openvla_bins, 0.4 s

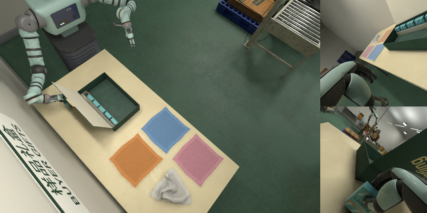R -653 -42 1261, 12 27 96, 95 -30 -3, 20, tips 13 23 104, 18 55 105, 3 55 105. L -215 -460 1346, 1 54 84, -48 -74 48, 43, tips 13 -11 104, 18 -67 105, 3 -67 105. Base. Camera 1257, 7 -41 -91

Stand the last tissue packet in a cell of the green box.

121 95 129 128 136 159 16 128 128 128 128 128 128 128 128 128 128 128 128 128 128 128 137 128 128 128 128 128 128 128 128 128 128 128 128
